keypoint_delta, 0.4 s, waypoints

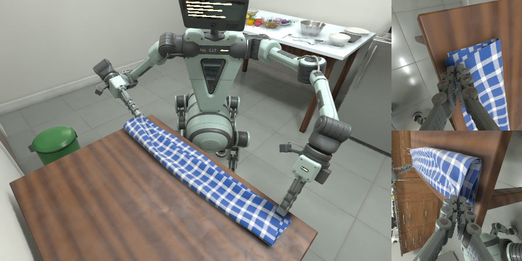R -233 534 760, 62 53 -59, -32 85 42, 1. L 252 552 344, -33 89 -31, -64 -45 -62, 2. Camera 1339, 1 63 77, 100 -2 0

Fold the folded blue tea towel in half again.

R484505488499506502501498498 L499499500506503504500499499
